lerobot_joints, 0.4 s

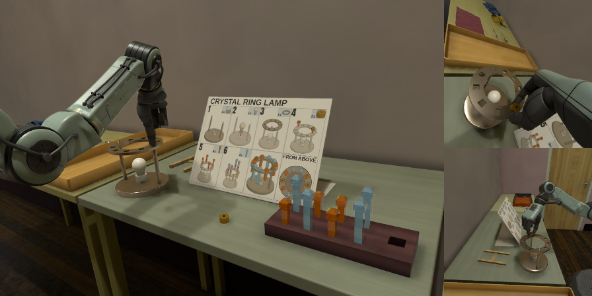R joints -21 39 82 22 -90 -33, 680 335 162, 0 0 -100, 50 87 0, 13, tips 19 34 149, 21 78 149, 9 54 84, -13 50 75. Torso joints 630. Base. Camera 297 -530 397, 56 77 -29, 79 -61 -9
{"j1.pos": -21.5, "j2.pos": 38.7, "j3.pos": 81.7, "j4.pos": 22.2, "j5.pos": -89.9, "j6.pos": -32.6, "grip.pos": 11, "thumb_x.pos": 19.0, "thumb_y.pos": 33.7, "thumb_z.pos": 148.6, "index_x.pos": 21.2, "index_y.pos": 77.5, "index_z.pos": 149.3, "middle_x.pos": 8.6, "middle_y.pos": 53.6, "middle_z.pos": 84.2, "ring_x.pos": -13.4, "ring_y.pos": 50.2, "ring_z.pos": 74.9, "t1.pos": 630.2, "forward.pos": 0.0, "left.pos": 0.0, "turn_left.pos": 0.0}

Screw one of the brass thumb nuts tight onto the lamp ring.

{"j1.pos": -21.5, "j2.pos": 38.7, "j3.pos": 81.8, "j4.pos": 22.1, "j5.pos": -89.9, "j6.pos": -32.5, "grip.pos": 3, "thumb_x.pos": 2.1, "thumb_y.pos": 40.6, "thumb_z.pos": 148.2, "index_x.pos": 38.0, "index_y.pos": 70.7, "index_z.pos": 148.9, "middle_x.pos": 8.6, "middle_y.pos": 53.6, "middle_z.pos": 83.4, "ring_x.pos": -13.4, "ring_y.pos": 50.2, "ring_z.pos": 75.0, "t1.pos": 630.2, "forward.pos": 0.1, "left.pos": 0.0, "turn_left.pos": 0.0}
